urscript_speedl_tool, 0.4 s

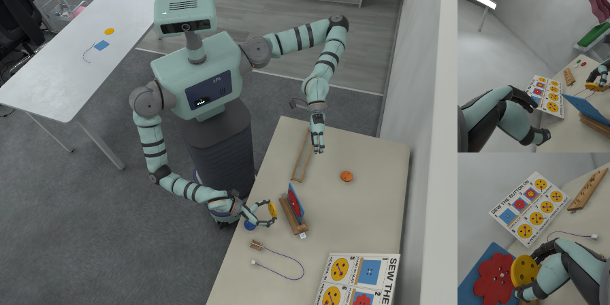R 37 1022 385, 92 18 34, 27 31 -91, 51, tips 13 4 104, 18 69 105, 4 67 105. L 203 855 550, 1 91 -42, -3 42 91, 42, tips 12 -12 104, 18 -67 105, 3 -66 105. Base. Camera 1149, -10 84 54, 99 12 0

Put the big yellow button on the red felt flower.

speedl(in_tool([0.012, 0.001, 0.100, 0.06, 0.34, 0.30]), a=5) # right
rq_move(140) # right
set_thumb([0.000, 0.000, 0.000]) # right
set_index([0.000, 0.000, 0.000]) # right
set_middle([0.000, 0.000, 0.000]) # right
speedl(in_tool([0.000, 0.000, 0.000, 0.00, 0.00, 0.00]), a=5) # left
rq_move(122) # left
set_thumb([0.000, 0.000, 0.000]) # left
set_index([0.000, 0.000, 0.000]) # left
set_middle([0.000, 0.000, 0.000]) # left
set_base([0.000, 0.000, 0.000])
